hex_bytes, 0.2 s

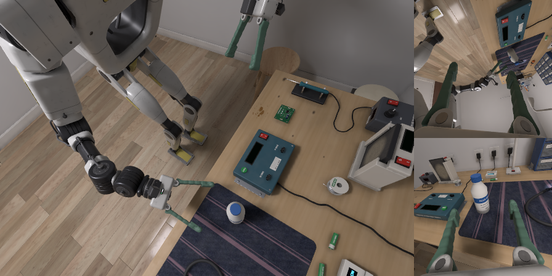R -98 647 104, 91 31 -27, -28 0 -96, 124. L 46 438 504, -36 79 -49, 48 -30 -83, 124. Camera 739, -12 87 47, 99 14 0

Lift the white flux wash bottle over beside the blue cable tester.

8027ED8838008008000C6800800800800800800000
